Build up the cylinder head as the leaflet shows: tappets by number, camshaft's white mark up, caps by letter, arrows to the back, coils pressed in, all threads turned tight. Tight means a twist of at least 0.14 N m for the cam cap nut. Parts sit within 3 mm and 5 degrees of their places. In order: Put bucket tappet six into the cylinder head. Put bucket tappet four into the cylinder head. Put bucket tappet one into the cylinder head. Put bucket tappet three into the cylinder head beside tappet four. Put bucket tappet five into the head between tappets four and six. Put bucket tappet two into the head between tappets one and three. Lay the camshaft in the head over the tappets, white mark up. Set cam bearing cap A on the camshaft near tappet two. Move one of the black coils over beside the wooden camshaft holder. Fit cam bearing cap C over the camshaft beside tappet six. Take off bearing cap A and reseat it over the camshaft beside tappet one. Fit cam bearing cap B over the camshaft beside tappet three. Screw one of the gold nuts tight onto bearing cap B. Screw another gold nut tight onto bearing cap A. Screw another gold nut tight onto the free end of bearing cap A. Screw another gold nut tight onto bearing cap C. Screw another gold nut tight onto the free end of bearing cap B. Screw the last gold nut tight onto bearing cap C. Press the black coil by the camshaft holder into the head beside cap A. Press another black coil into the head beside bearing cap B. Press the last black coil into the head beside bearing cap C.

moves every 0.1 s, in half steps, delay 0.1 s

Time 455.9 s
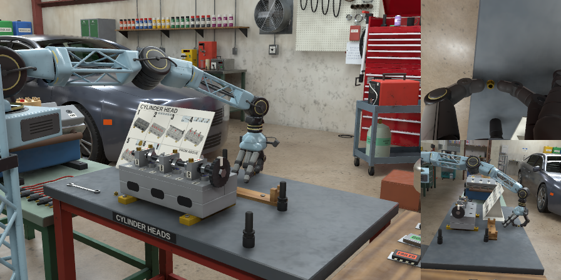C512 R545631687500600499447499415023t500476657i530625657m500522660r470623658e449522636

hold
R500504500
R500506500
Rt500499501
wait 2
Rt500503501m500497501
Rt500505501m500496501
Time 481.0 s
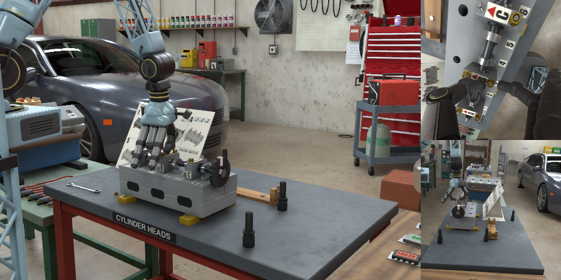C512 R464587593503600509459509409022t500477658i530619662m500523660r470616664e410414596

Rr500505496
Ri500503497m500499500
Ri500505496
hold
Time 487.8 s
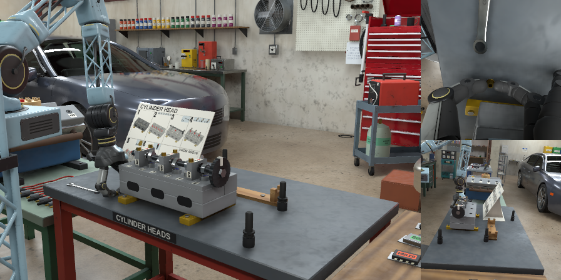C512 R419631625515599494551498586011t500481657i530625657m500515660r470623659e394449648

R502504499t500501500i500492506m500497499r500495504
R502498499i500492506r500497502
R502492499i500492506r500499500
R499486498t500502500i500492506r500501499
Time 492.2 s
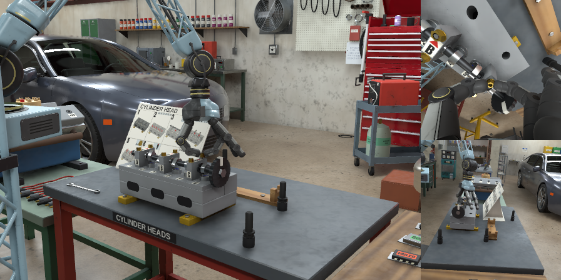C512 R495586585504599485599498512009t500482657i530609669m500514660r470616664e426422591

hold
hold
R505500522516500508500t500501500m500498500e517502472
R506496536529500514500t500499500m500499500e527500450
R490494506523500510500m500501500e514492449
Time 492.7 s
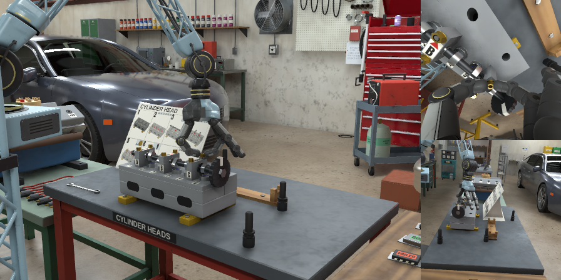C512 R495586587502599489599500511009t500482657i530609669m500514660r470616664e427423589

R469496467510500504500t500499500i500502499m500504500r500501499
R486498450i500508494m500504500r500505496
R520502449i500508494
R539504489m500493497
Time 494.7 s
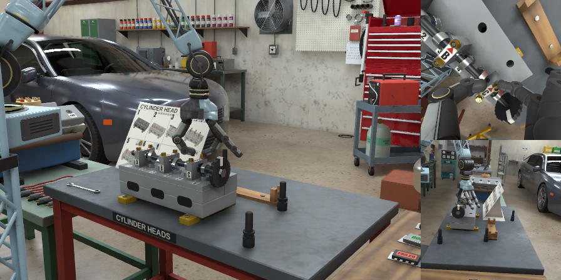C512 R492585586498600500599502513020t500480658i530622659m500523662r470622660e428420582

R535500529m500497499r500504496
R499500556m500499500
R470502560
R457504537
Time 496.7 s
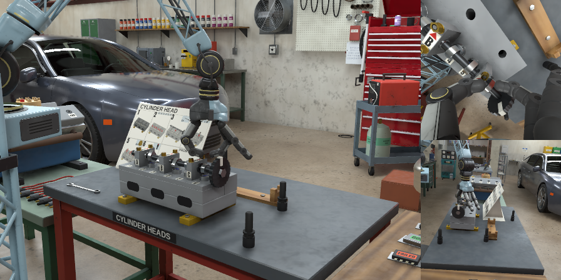C512 R499586582496600499599504512016t500478658i530622659m500517660r470622660e432423581

R461502494
R496498454t500501500
R530498451
R532500452
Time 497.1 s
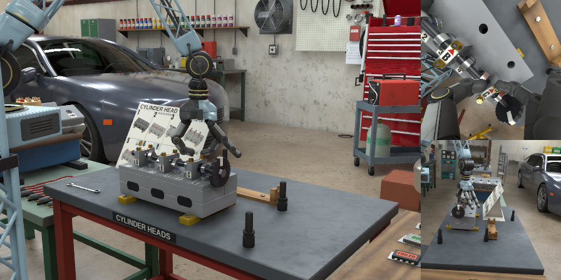C512 R491586588497600500599503514015t500480658i530622659m500518661r470622660e428421582

R519498456m500499499
hold
R497500508
hold
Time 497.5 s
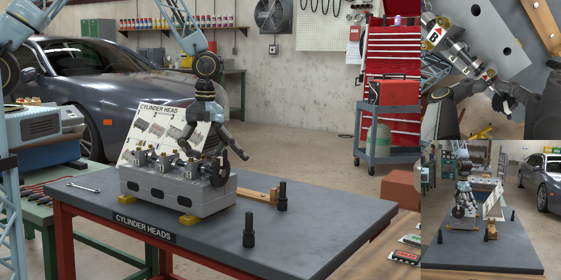C512 R496586580497600500599503512014t500480658i530622659m500518660r470622660e431422579

R501500502
R500500506
R514502524
R525502540
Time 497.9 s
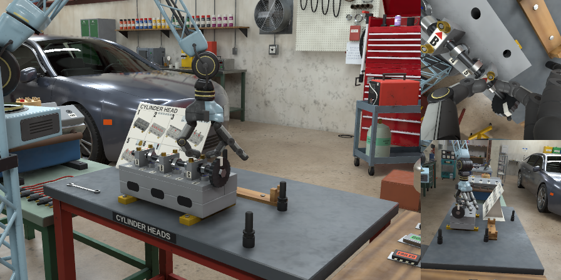C512 R496586581497600500599503511014t500480658i530622659m500518660r470622660e431422580

R502502549
R477504544
R463506504t500506498
R465500462t500502499
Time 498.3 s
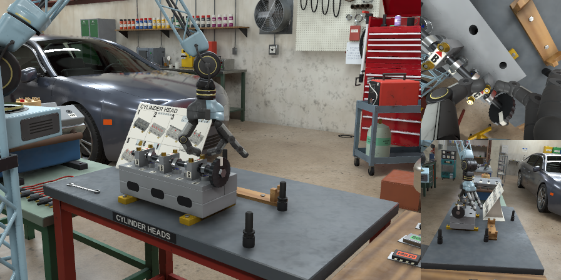C512 R495587590497600500599503512016t500479658i530622659m500518660r470622660e430423584

R497496445
R531500449
R542502476m500493498
R535500529
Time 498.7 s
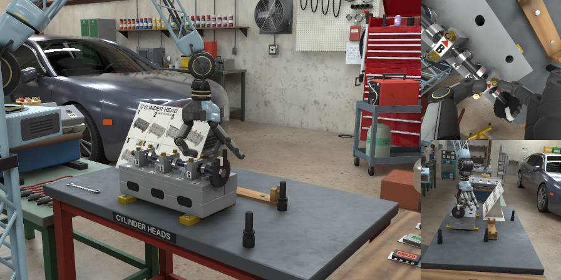C512 R494587583497600500599503512016t500481657i530622659m500520661r470622660e430422580

R501500549m500499500
R474500547
R464502512t500507498m500501500
R464500476t500503499
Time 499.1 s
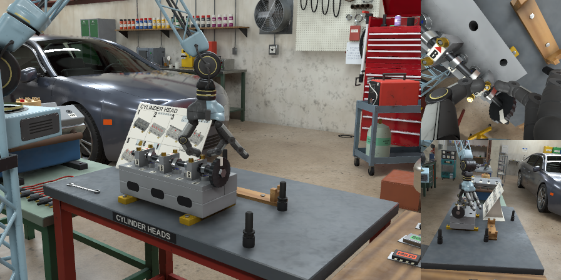C512 R496586589497600500599503512015t500478658i530622659m500517660r470622660e430422583

R497498456t500501500
R529500449
R546502470m500496498
R541500501
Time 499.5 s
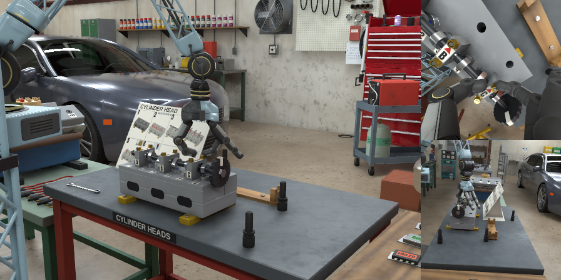C512 R493587587497600500599503514015t500481658i530622659m500519661r470622660e430422581

R505500539500502500500m500499500
R476500542
R463502511t500507498
R463502478t500503499
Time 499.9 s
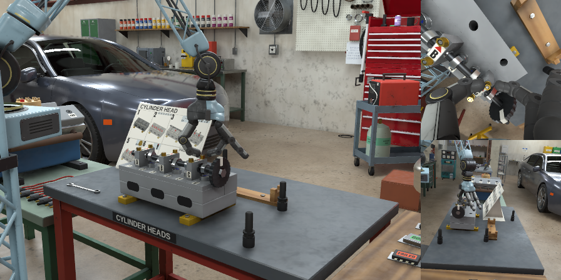C512 R496587588497600500599503512016t500478659i530622659m500517660r470622660e430423583

R497498460
R528502452t500499500
R544502469m500494498
R540498499
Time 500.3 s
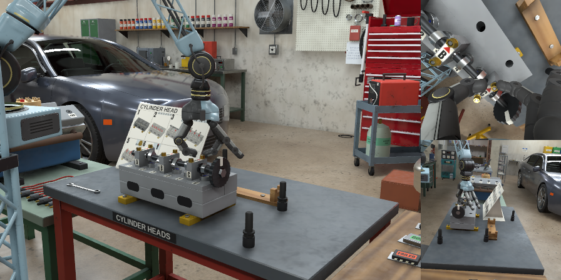C512 R494587587497600500599503514015t500481658i530622659m500519661r470622660e430422582

R505498539m500499500
R476502542t500505498
R463504511t500506498m500501500
R463500478t500503499
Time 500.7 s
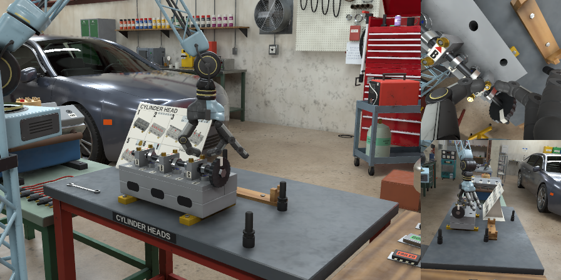C512 R496586587497600500599503512017t500477659i530622659m500517660r470622660e430423583

R495498465t500501500
R525502460
R527502461m500493497
Rm500494498
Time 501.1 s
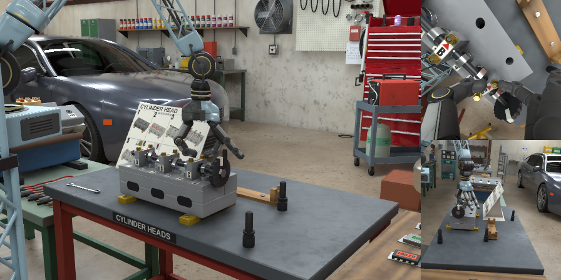C512 R493586586497600499599503512019t500480658i530622659m500523662r470622660e430422581

R500498504m500498500
hold
Rm500501501
R498500501m500501500
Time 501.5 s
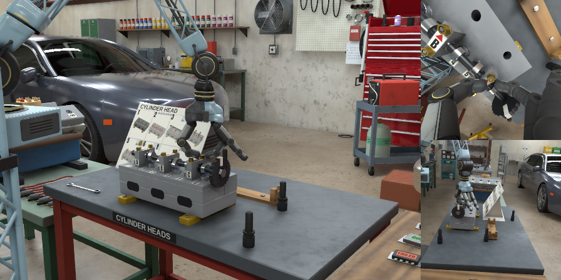C512 R495587582497600500599503511013t500480658i530622659m500517660r470622660e431422580

R498500501500492500500
R506500500500460500500
R514500497500424500500
R513500499500406500500
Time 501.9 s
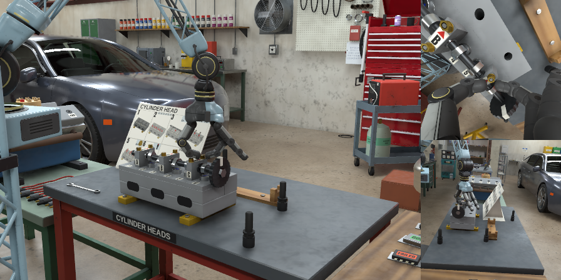C512 R496587582497600499597503524014t500480658i530622659m500517660r470622660e431422579

R510500504500404500500
R507502508500404500500
R505500511500410500500
R492500512494444502500
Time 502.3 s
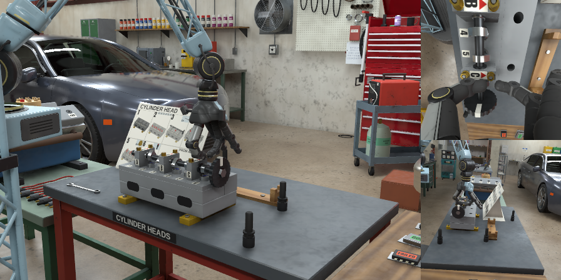C512 R498587583497600497557504582013t500481658i530622659m500517660r470622660e434422572

R481500512488482503500
R481502512
R491502504496502502500
R497502499
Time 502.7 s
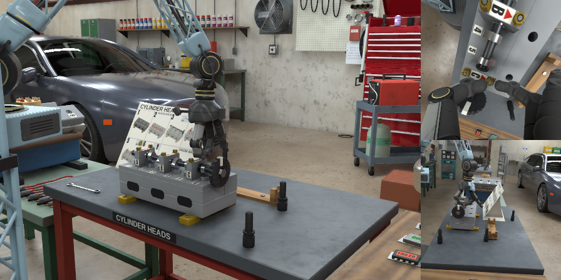C512 R495587586497600491535509593014t500480658i530622659m500517660r470622660e433422574

hold
R499500503
hold
Ri500503497m500498500r500503497
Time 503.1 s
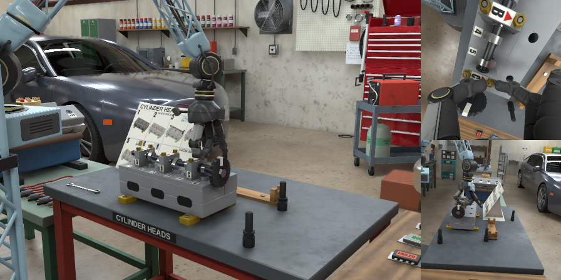C512 R495587585496600491536510593014t500480658i530622659m500517660r470622660e433422575

Rm500495500
R501500502500502500500
R501502502500510500500i500503497m500495500
R500504500500520500500m500499500
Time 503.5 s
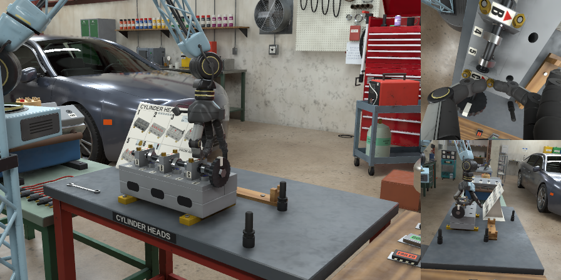C512 R495587586496600491536510593011t500480658i530621660m500514660r470621660e433423575

R500502500500526500500t500510495i500501499m500487492r500502498
R500502500500528500500t500519488i500498501m500474481r500498501
R500502500500518500500t500525483i500495504m500466471r500495504
Rt500524484i500494505r500493505
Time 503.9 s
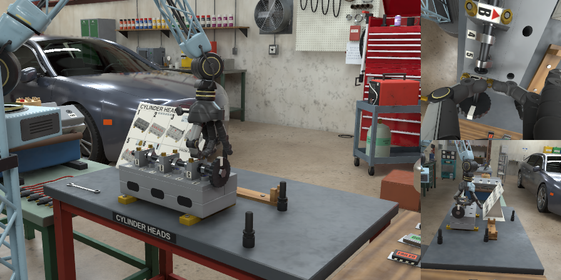C512 R495587586495600492552510585007t500481657i530619662m500512659r470619662e434423576

Rt500524485i500495504m500464471r500495504
Ri500496503r500497502
R500502500500502500500r500499500
R500502500500514500500i500497502m500464470
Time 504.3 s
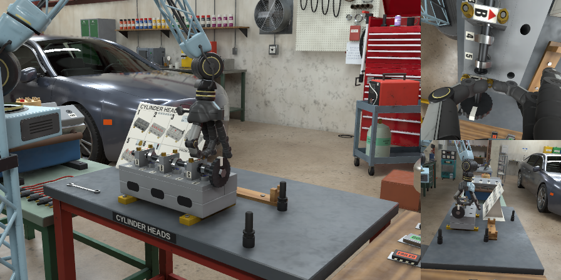C512 R495587586495600492554509584007t500482657i530611668m500513660r470609670e434423576

R500502500498524501500
R500502500498530501500
R500502500498532501500
R502504499500532500500
